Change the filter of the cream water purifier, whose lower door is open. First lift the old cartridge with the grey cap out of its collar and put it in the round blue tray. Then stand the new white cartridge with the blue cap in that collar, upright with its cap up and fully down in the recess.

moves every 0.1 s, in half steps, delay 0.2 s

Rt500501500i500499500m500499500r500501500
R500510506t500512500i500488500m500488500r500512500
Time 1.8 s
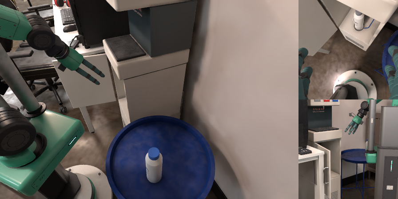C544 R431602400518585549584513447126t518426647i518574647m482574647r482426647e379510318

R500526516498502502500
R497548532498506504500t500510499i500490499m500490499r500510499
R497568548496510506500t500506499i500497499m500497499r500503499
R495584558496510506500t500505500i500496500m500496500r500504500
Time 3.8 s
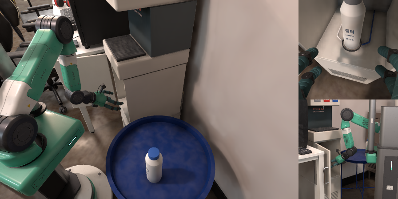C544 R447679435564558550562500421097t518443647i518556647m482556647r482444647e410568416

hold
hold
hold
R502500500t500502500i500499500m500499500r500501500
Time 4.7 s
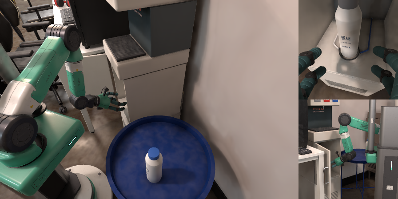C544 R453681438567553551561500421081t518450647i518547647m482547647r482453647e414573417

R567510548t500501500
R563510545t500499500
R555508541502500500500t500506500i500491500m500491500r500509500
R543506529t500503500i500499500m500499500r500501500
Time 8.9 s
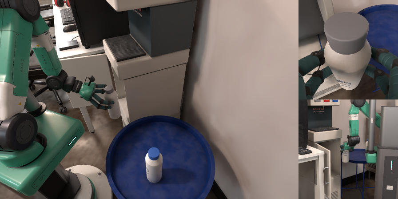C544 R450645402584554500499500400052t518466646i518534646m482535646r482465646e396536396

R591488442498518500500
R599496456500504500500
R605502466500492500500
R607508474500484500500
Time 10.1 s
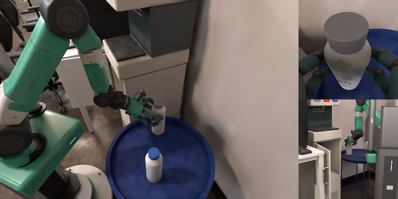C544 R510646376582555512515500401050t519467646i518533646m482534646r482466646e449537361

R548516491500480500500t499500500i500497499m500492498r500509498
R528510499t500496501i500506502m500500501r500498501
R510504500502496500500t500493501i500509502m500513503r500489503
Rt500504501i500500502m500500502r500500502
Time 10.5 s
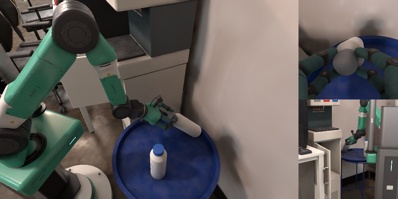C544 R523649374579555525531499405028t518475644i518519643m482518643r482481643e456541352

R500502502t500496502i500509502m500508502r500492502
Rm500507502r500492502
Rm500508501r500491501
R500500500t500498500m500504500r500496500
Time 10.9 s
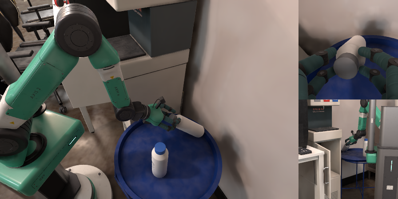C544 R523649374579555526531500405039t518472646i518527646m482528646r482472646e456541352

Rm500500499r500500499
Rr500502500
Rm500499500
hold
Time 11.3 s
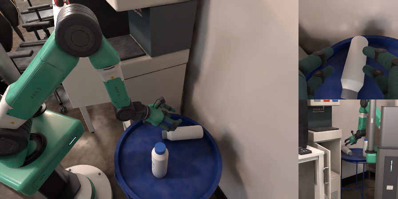C544 R523649374579555526531500405047t518468647i518532646m482533647r482467646e456541352

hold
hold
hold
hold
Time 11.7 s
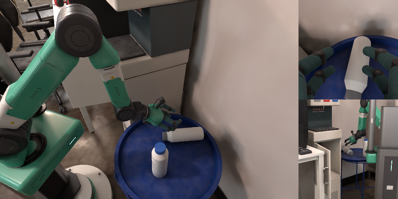C544 R523649374579555526531500405047t518468647i518532646m482532647r482468647e456541352

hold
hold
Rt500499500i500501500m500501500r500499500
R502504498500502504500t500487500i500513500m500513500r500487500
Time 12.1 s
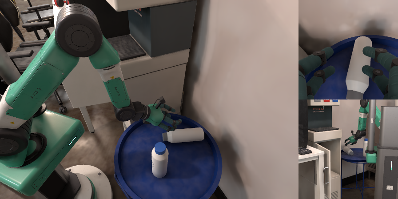C544 R523649374579555526531500405047t518468647i518532646m482532647r482468647e456541352

R502508496498504508500t500484500i500516500m500516500r500484500
R504514494498508512500
R506516494496510516500i500507500
R506520494496512520500
R506520492496512520500t500499500
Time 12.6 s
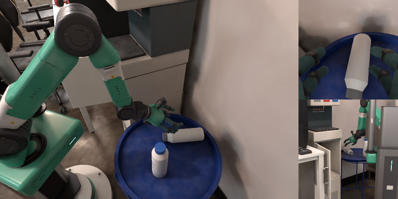C544 R524651373577560523528501404077t518453647i518546646m482547647r482453647e456540352

R506522492496512520500
R508522490496512520500
R508522492496514520500
R508524490496514520500
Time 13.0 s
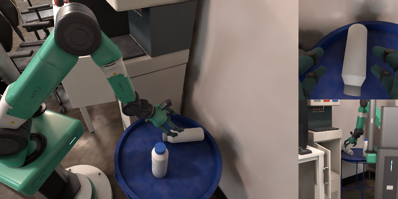C544 R525656371569571514519501402080t518452647i518548647m482548647r482452647e456541353

R510528492496512520500
R516534492498510518500
R522540496498508512500
R526544499498504508500
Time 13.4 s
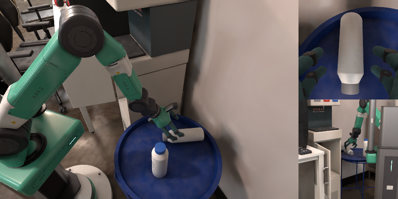C544 R527661369559580506510500401080t518452647i518548647m482548647r482452647e459544354

R528542501
R526538501
R522532502
R516526502
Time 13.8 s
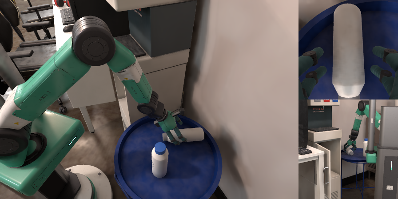C544 R532670369555583504508500400080t518452647i518548647m482548647r482452647e465552355

R510514500
hold
hold
hold
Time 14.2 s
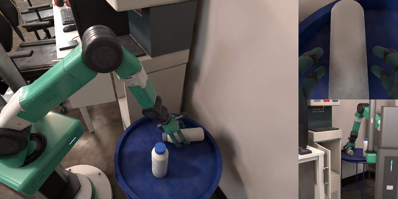C544 R535674369555583504508500400080t518452647i518548647m482548647r482452647e467555355

Rt500512500i500488500m500488500r500511500
hold
Rt500510500i500488500m500488500r500511500
Rt500501500i500498500m500498500r500502500
Rt500506499i500491499m500491499r500510499
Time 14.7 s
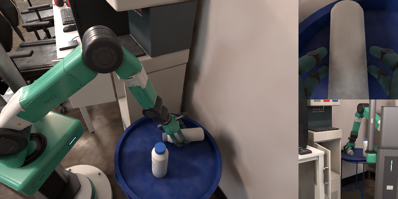C544 R535674369555583504508500400060t518462647i518538647m482538647r482461647e467555355

Rt500516496i500478495m500479495r500522495
Rt500524494i500467490m500467490r500533490
Rt500523494i500467490m500468490
R498492500i500468490r500531490
R492478500
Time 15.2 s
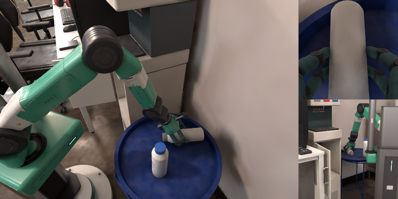C544 R535674369555583504508500400053t518465646i518534646m482534646r482466647e467555355

R480470498
R464472497
R456484497
R458496497
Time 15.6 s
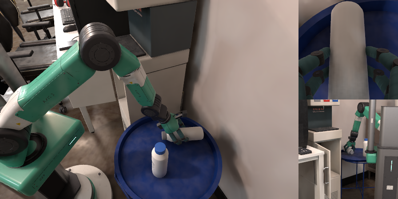C544 R532671369555583504508500400052t519466646i518534646m482533646r482466646e464550355

R472502497
hold
R496500500
hold
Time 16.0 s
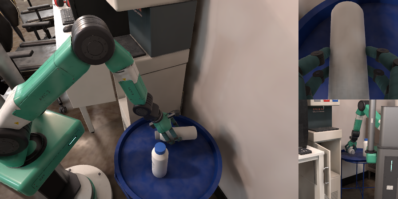C544 R525670368555583504508500400052t519466646i518534646m482533646r482466646e462548356

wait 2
R500502500
R500508500500500498500
R500512500
R498510500500500496500
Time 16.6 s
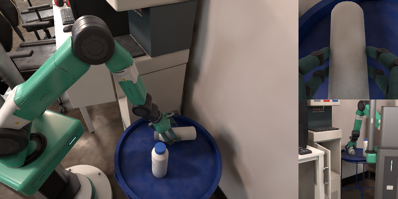C544 R525670368555583504508500400052t519466646i518534646m482533646r482466646e462548356

R500508500
R498510500
R500512500
R500512500
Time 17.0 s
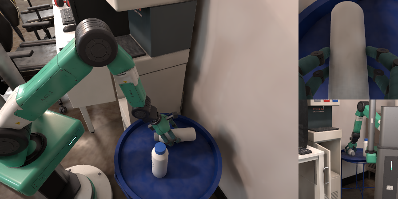C544 R525673369557582504508500400052t519466646i518534646m482533646r482466646e464551357

R500510500
R498498500
hold
hold
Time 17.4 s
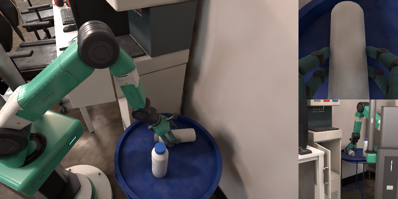C544 R525674369557582504508500400053t519466646i518534646m482533646r482466646e464552357

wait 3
R502498500t500517496i500475494m500476494r500524494
Rt500506499i500491499m500492499r500508499
R500496500t500499500i500501500m500501500r500499500
R498494498t500497500i500503500m500503500r500497500
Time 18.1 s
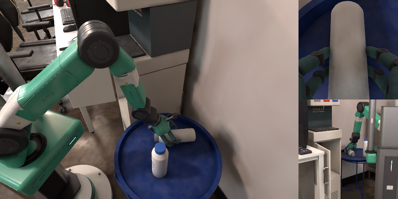C544 R525674369557582504508500400053t519465646i518535646m482534647r482466647e464552357

R490482498500502500500t500495500i500505500m500504500r500496500
R478468498500506498500t500483500i500516500m500517500r500483500
R462448499498510494500t500481500i500520500m500525499r500475499
R450434497496516492500i500515500m500518499r500482499
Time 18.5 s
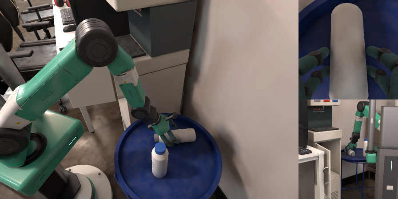C544 R523671368558582503506500400068t519457647i518542647m482541647r482458647e462549357

R436434493496522488500m500507500r500493500
R426444488496528484500r500501500
R422460486494532482500m500499500
R424470482494536482500m500499500
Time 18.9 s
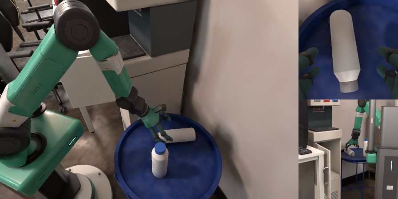C544 R513659367563578495495498400097t519444646i518556647m482558647r482441647e453540359

R431478474492536482500
R437482469492534482500
R443486461492534480500
R451492451494534480500
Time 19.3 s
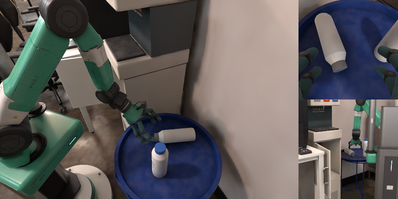C544 R496652361569567474468496405097t519443646i518556647m482557647r482443647e442536370

R457496443494534482500
R467498441494530484500
R475498451496524488500
R485500466496516492500
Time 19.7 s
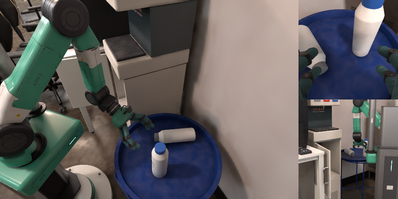C544 R487651350569556455447499415097t519443646i518556647m482557647r482443647e442540376

R492500484498510496500
hold
R500500500
hold
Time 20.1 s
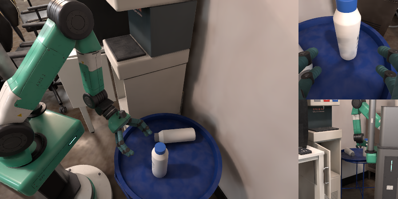C544 R485650345568553449440500420097t519443646i518556647m482557647r482443647e443541377

hold
R508502492t500511500i500489500m500489500r500511500
R518504484t500506501i500492501m500491501r500509501
R533506475t500502500i500497500m500497500r500503500
R541508471t500504500i500496500m500496500r500504500
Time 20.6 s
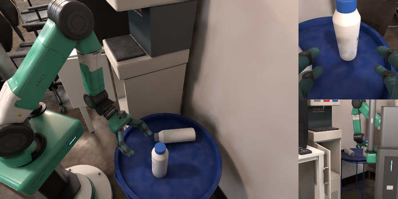C544 R487651343568553449440500420083t519450647i518549647m482550647r482450647e445542375

R549510463t500503500i500490499m500490499r500510499
R553510459500498498500t500513499i500475497m500475497r500525497
R551508459t500499500i500499500m500499500r500501500
R545508465t500499500i500507501r500493501
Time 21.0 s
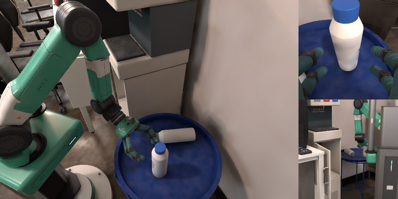C544 R495652338568553449440500420074t519453647i518543647m482543647r482457646e450543370

R533506475i500512501m500512501
R522504482
R512502490
hold
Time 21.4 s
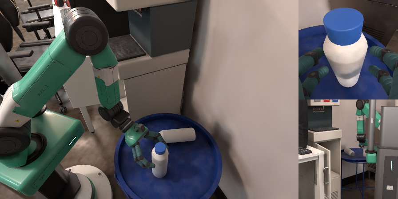C544 R504654331568553449440500420075t519454647i518545647m482545647r482455647e457545361

hold
hold
Rt500512500i500489500m500488500r500511500
hold
Rt500512500i500488500m500488500r500512500
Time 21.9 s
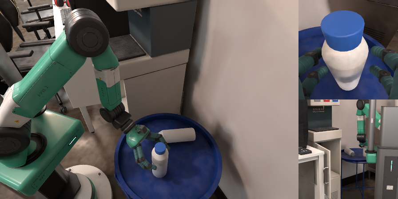C544 R504654330568553449440500420070t519457647i518543647m482543647r482457647e458545360

Rt500502499i500496499m500496499r500505499
Rt500510497i500484496m500485496r500516496
Rt500519495i500472492m500472492r500529492
R500490500t500521495i500470491m500470491r500531491
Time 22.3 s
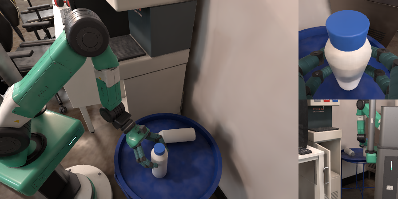C544 R504654330568553450440500420056t519464647i518536647m482535647r482464647e458545360

R500474500
R500458500r500530491
R500454500
R500462500
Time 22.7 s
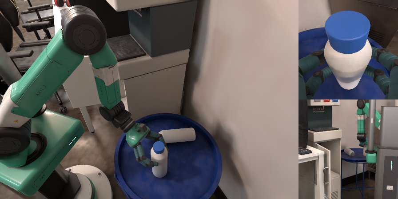C544 R504650330568553450441500420052t519466646i518534646m482534646r482466646e455542359

hold
hold
hold
hold
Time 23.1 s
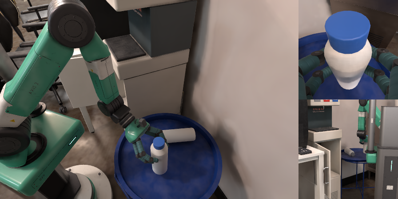C544 R504645330568553450440500420052t519466646i518534646m482534646r482466646e451537357

R488496516500498500500
R473494533500496500500
R457492557500492500500
R446492571500490500500
R438490585498488500500
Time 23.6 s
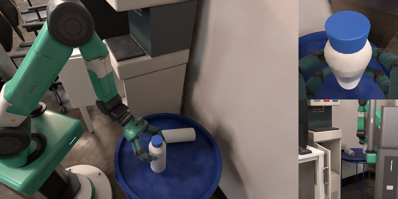C544 R502645333569553450442500419052t519466646i518534646m482534646r482466646e449537360

R432488591498488500500
R430488592500486500500
R428488590500486502500
R424488590500484502500
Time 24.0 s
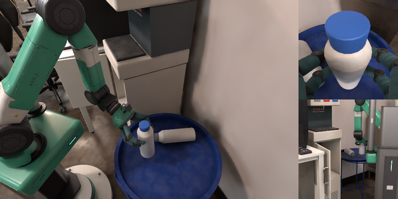C544 R488643352573552456449499414052t519466646i518534646m482534646r482466646e435534376

R424488588500484500500
R422490586500480500500
R422494586500478502500
R424502586500472502500
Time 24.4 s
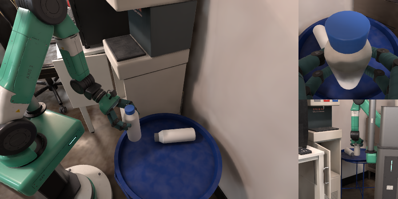C544 R473641370578552465459499409052t519466646i518534646m482534646r482466646e417532385

R426510586500468502500
R432520587498464502500
R440528585500462502500
R452536587500460500500
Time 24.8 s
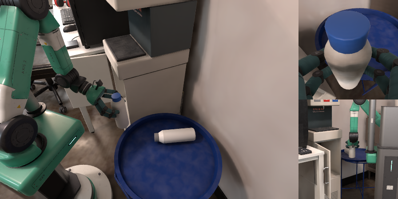C544 R459641386582553479476499403052t519466646i518534646m482534646r482466646e405533391

R462542587500460500500
R476548591500460502500
R490552596500462502500
R508554598500464502500
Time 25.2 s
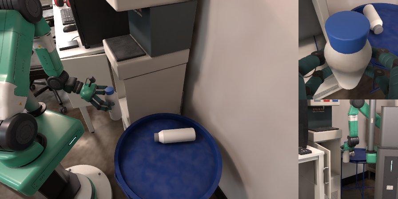C544 R448649407585553504506498400052t519466646i518534646m482534646r482466646e395542402

R522556597500466502500
R538556591500468502500
R550556585500468502500
R562554577502468502500
